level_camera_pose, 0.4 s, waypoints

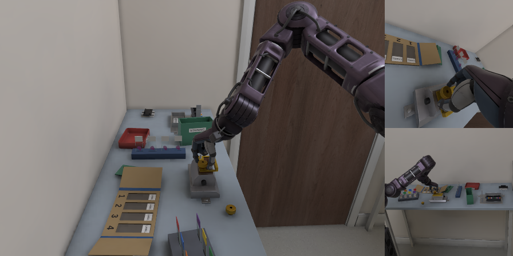R 40 387 633, 0 100 -1, -70 1 71, 20, tips 13 16 105, 12 62 106, 6 37 62, -8 33 56, -18 33 50. Base. Camera 476, 1 41 91, 100 -3 0
R510597408500600499430501571020t500500500i500500500m500500500r500500500l500500500 B500500500

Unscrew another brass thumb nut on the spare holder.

R510597409500600500492500600000t500512498i501487498r500501499
